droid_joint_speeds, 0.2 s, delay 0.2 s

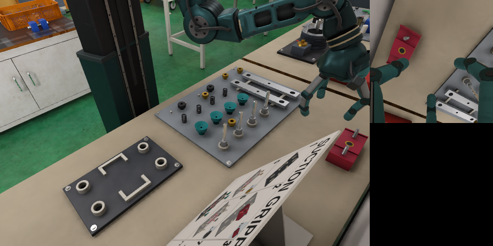R joints -7 15 96 -14 -73 -159, 526 29 978, 0 0 -100, -97 25 0, 90, tips 0 -53 153, 46 27 153, -46 27 153. Torso joints 835. Base. Camera 477 -541 1350, -41 64 -66, 87 50 -6

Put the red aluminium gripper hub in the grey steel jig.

[0.00, 0.01, -0.02, 0.00, 0.01, 0.00, 0.39, 0.000, 0.000, 0.000, 0.000, 0.000, 0.000, 0.000, 0.000, 0.000, 0.000, 0.012, 0.000, -0.01]
